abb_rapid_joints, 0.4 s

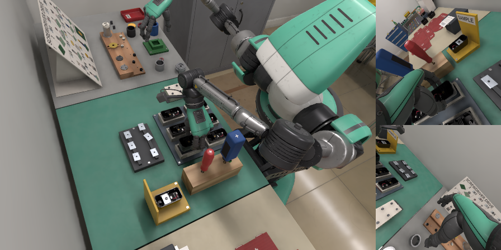R joints 137 101 -73 109 103 -94 -2, 435 -454 1001, 1 0 -100, 97 25 1, 93, tips 16 -7 124, 24 101 125, 6 101 125, -10 40 66, -21 39 59. L joints 140 -1 -104 86 114 -111 170, 478 -43 861, 0 -8 -100, -1 -100 8, 36, tips 15 -21 124, 23 -72 125, 6 -72 125, -10 -42 56, -22 -42 51. Torso joints 89. Base. Camera 775 337 1584, -35 -49 -80, -89 45 11
T_ROB_R: MoveAbsJ [137.0,101.5,-73.1,109.3,102.7,-93.8,-2.5], vmax, fine, tool0;
T_ROB_R: g_MoveTo 93.0;
T_ROB_R: Set_thumb [15.6,-7.3,124.2];
T_ROB_R: Set_index [23.8,100.9,125.3];
T_ROB_R: Set_middle [6.4,100.5,125.1];
T_ROB_R: Set_ring [-9.7,39.8,65.9];
T_ROB_R: Set_little [-21.2,39.0,59.3];
T_ROB_L: MoveAbsJ [139.7,-1.4,-104.3,85.6,114.3,-110.6,169.6], vmax, fine, tool0;
T_ROB_L: g_MoveTo 35.6;
T_ROB_L: Set_thumb [14.8,-21.1,124.2];
T_ROB_L: Set_index [23.2,-71.7,125.1];
T_ROB_L: Set_middle [6.0,-71.7,125.2];
T_ROB_L: Set_ring [-10.0,-42.0,56.0];
T_ROB_L: Set_little [-21.9,-41.9,51.0];
Set_torso [89.0];
Set_base [0.0,0.0,0.0];

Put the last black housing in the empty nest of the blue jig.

T_ROB_R: g_MoveTo 93.4;
T_ROB_R: Set_thumb [15.5,-7.9,124.0];
T_ROB_R: Set_middle [6.4,100.7,125.1];
T_ROB_R: Set_ring [-9.7,39.8,66.3];
T_ROB_R: Set_little [-20.7,39.6,58.6];
T_ROB_L: MoveAbsJ [139.3,-1.3,-104.5,86.0,114.0,-110.1,169.9], vmax, fine, tool0;
T_ROB_L: g_MoveTo 20.9;
T_ROB_L: Set_thumb [15.4,-38.1,121.1];
T_ROB_L: Set_index [22.4,-64.4,124.0];
T_ROB_L: Set_middle [6.4,-63.2,123.0];
T_ROB_L: Set_ring [-10.5,-41.5,56.6];
T_ROB_L: Set_little [-21.2,-41.1,51.6];
Set_base [0.1,0.0,0.0];
